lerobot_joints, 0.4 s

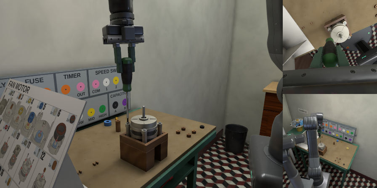R joints -17 28 75 4 81 -126, 535 95 314, -8 4 -100, -60 -80 1, 29. Torso joints 503. Base. Camera 243 608 381, 41 -88 -24, -91 -42 -1
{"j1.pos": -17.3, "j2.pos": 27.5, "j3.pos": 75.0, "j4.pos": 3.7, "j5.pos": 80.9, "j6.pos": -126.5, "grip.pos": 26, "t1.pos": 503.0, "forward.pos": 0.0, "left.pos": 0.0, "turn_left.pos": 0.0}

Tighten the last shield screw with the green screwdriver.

{"j1.pos": -17.0, "j2.pos": 27.1, "j3.pos": 76.2, "j4.pos": 4.4, "j5.pos": 79.0, "j6.pos": -114.9, "grip.pos": 17, "t1.pos": 502.9, "forward.pos": -0.1, "left.pos": -0.1, "turn_left.pos": 0.0}
